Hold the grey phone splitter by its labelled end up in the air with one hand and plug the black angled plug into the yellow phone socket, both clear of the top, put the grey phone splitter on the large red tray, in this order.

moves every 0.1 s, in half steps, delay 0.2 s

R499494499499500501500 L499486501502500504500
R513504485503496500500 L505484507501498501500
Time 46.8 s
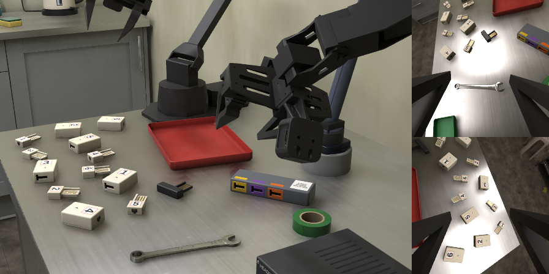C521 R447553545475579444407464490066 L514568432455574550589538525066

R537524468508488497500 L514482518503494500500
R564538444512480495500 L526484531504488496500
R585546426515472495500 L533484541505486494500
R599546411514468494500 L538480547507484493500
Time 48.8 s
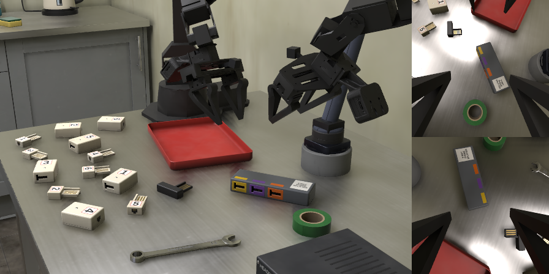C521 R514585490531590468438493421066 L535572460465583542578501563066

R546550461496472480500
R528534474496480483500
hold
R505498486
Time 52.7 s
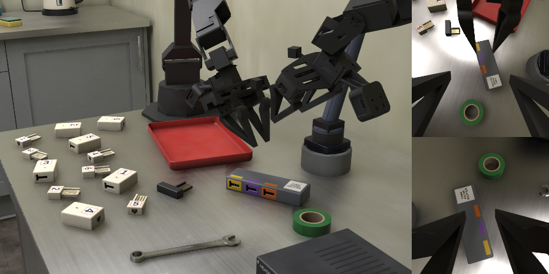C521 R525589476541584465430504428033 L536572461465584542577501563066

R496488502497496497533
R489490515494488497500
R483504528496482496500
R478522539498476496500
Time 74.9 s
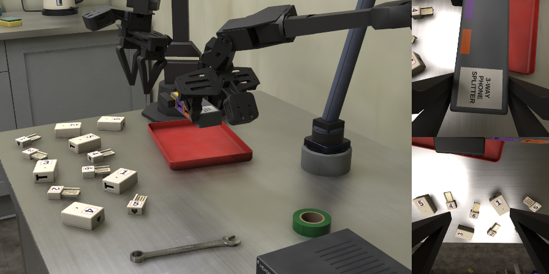C521 R467571509488599497547503412066 L502587500479587546593503536047

R439462577 L477574600500530503500
R446464570 L481584572503520503500
R451464561496502502500 L484584548
R460468550 L490574529503506503500
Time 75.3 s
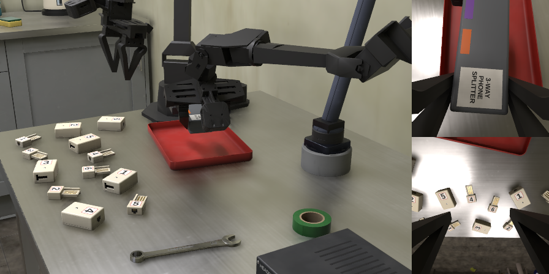C521 R457568520489599497547503412066 L498599517488588546598504518047

R470470543 L494560516503502503500
R482476529 L496532510
R491478519
hold
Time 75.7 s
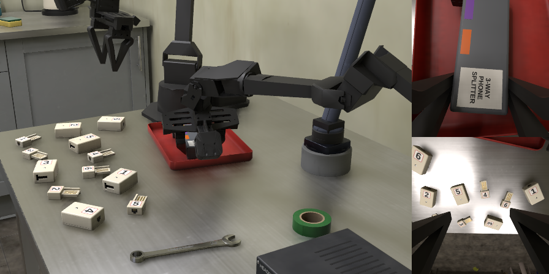C521 R451565527489599498547503412066 L497614521490588546599503514047

hold
L493470502503500505500
R500484506 L487450499505500507510
L484446499506500508506
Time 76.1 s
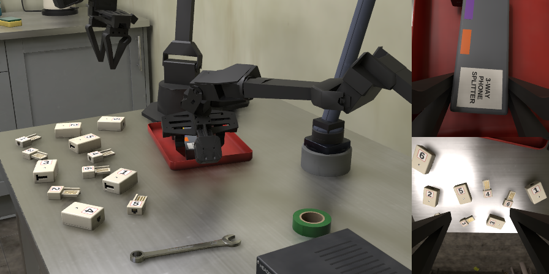C521 R450565528489599498547503412066 L497614521490588547599504515047

L486444501
hold
L487438502506500508513
L487398499508500509500
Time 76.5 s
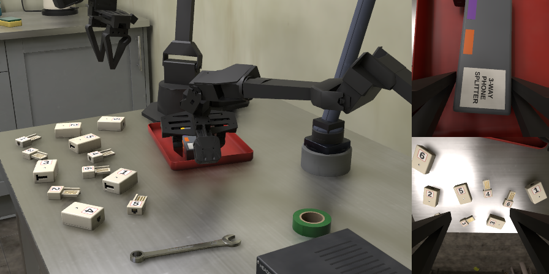C521 R450565528489599498547503412066 L496614521490588547599504515053

L488352495508498512500
L492306485
L493274475
L499282465
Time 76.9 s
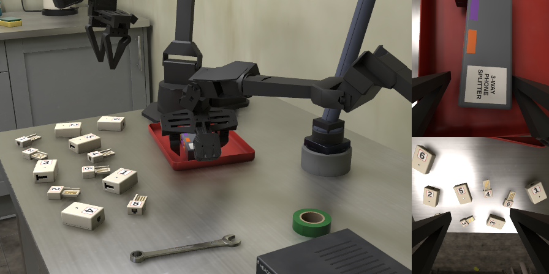C521 R450565528489599498547503412066 L497611520490588546599503515066

L503310460509498511500
L505354470
hold
L501422490
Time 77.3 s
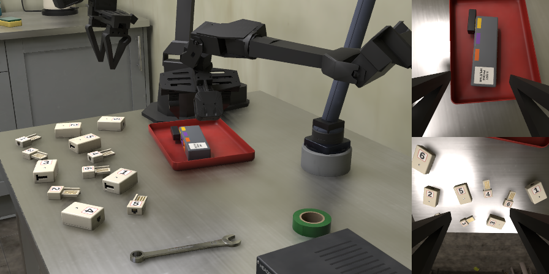C521 R450565529489599498547503412066 L497589515488587547599505515066

L500432494
hold
hold
hold
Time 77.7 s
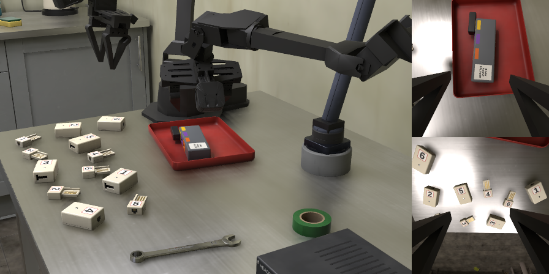C521 R450565529489599498547503412066 L497586514488588547599505515066

hold
hold
hold
hold
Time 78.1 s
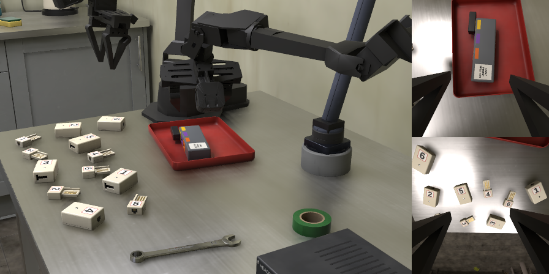C521 R450565529489599498547503412066 L497586514489588547599505515066

hold
hold
hold
hold
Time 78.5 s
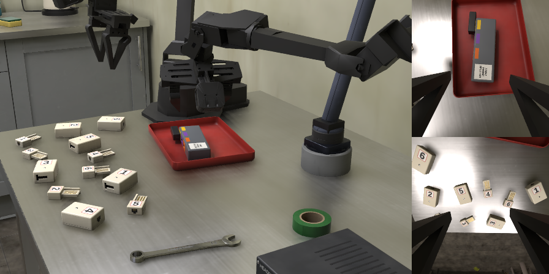C521 R450565529489599498547503412066 L497586514489588547599505515066

done
